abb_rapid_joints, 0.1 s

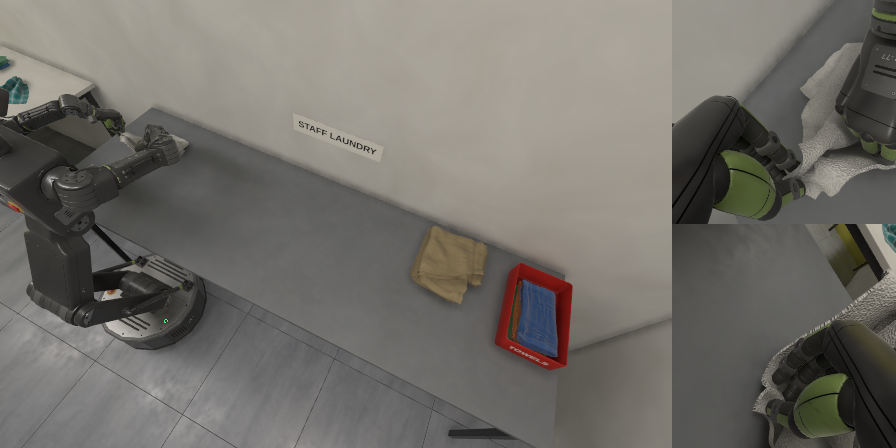R joints 74 4 -106 63 114 -39 -66, 468 113 17, 13 4 -99, -28 96 0, 8, tips 14 38 125, 21 66 125, 4 55 126, -12 48 122, -28 50 110. L joints 33 52 -37 120 42 -76 35, 466 222 140, 1 0 -100, -97 24 -1, 1, tips 16 -33 125, 22 -50 125, 3 -49 126, -13 -47 121, -27 -49 110. Torso joints 465. Base. Camera -200 -1111 1215, 52 18 -83, 43 -90 7
T_ROB_R: MoveAbsJ [73.7,4.1,-106.3,63.2,114.5,-38.7,-66.0], vmax, fine, tool0;
T_ROB_R: g_MoveTo 7.6;
T_ROB_R: Set_thumb [14.1,37.7,125.0];
T_ROB_R: Set_index [20.6,66.0,125.2];
T_ROB_R: Set_middle [4.0,54.6,125.7];
T_ROB_R: Set_ring [-12.2,48.2,122.0];
T_ROB_R: Set_little [-27.8,49.8,109.5];
T_ROB_L: MoveAbsJ [33.0,52.0,-37.4,120.4,42.0,-75.6,34.6], vmax, fine, tool0;
T_ROB_L: g_MoveTo 1.0;
T_ROB_L: Set_thumb [15.5,-33.2,125.2];
T_ROB_L: Set_index [21.8,-49.7,125.5];
T_ROB_L: Set_middle [3.4,-48.7,126.4];
T_ROB_L: Set_ring [-12.8,-47.1,121.2];
T_ROB_L: Set_little [-27.1,-49.2,109.6];
Set_torso [464.6];
Set_base [0.0,0.0,0.0];

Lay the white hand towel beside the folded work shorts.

T_ROB_R: MoveAbsJ [73.4,3.9,-106.5,62.6,114.4,-38.8,-66.3], vmax, fine, tool0;
T_ROB_R: g_MoveTo 0.0;
T_ROB_R: Set_thumb [15.2,45.1,124.5];
T_ROB_R: Set_index [20.8,68.1,125.8];
T_ROB_R: Set_middle [4.0,49.2,125.2];
T_ROB_R: Set_ring [-12.0,47.3,121.7];
T_ROB_R: Set_little [-27.6,50.2,109.4];
T_ROB_L: MoveAbsJ [33.1,52.0,-37.4,120.3,42.1,-75.6,34.5], vmax, fine, tool0;
T_ROB_L: g_MoveTo 0.2;
T_ROB_L: Set_thumb [19.1,-70.6,108.1];
T_ROB_L: Set_index [18.7,-31.0,116.6];
T_ROB_L: Set_middle [4.8,-37.3,120.4];
T_ROB_L: Set_ring [-12.8,-47.3,121.6];
T_ROB_L: Set_little [-27.5,-49.6,109.6];
